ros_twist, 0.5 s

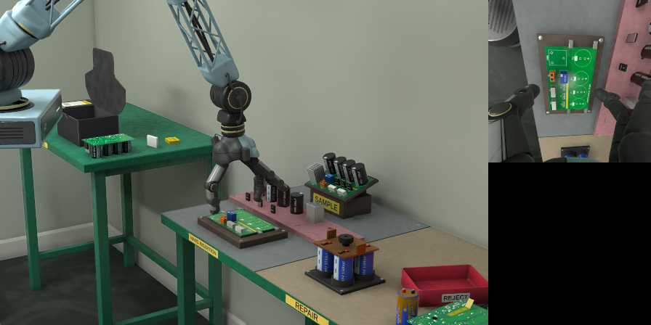R 653 -60 86, 7 4 -100, 89 46 8, 104, tips 0 -69 176, 30 125 157, 0 58 178, -30 124 157. Base. Camera 537 -2034 748, 6 96 -27, 100 -7 0

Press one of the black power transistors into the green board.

twist: {linear: {x: 0.032, y: 0.065, z: 0.013}, angular: {x: 0.00, y: -0.02, z: 0.00}}
gripper: {position: 0.067}
thumb: {thumb_x: 0.000, thumb_y: 0.026, thumb_z: 0.001}
index: {index_x: 0.000, index_y: 0.000, index_z: 0.000}
middle: {middle_x: 0.000, middle_y: -0.036, middle_z: 0.000}
ring: {ring_x: 0.000, ring_y: 0.000, ring_z: 0.000}
cmd_vel: {linear: {x: 0.000, y: 0.000}, angular: {z: 0.000}}
